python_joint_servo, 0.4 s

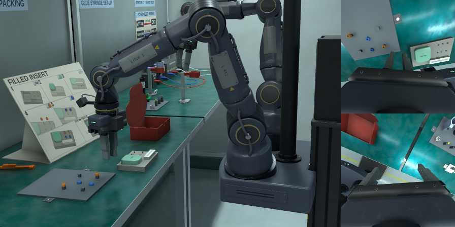R joints 2 8 6 84 -16 82 -32, 449 -267 1077, 14 10 -98, 60 -80 0, 110. L joints 18 13 -4 98 -19 63 -25, 403 406 916, 0 -1 -100, -17 -98 1, 22. Torso joints 430. Base. Camera -254 1451 1321, 39 -89 -23, -92 -40 -3
right.servo_j([0.028, 0.135, 0.112, 1.458, -0.271, 1.428, -0.567])
right.gripper.move(0.110)
left.servo_j([0.322, 0.225, -0.076, 1.705, -0.335, 1.093, -0.434])
left.gripper.move(0.022)
torso.move(0.430)
base.move(0.000, 0.000, 0.000)

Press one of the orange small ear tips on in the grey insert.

left.servo_j([0.366, 0.324, -0.145, 1.580, -0.293, 1.083, -0.232])
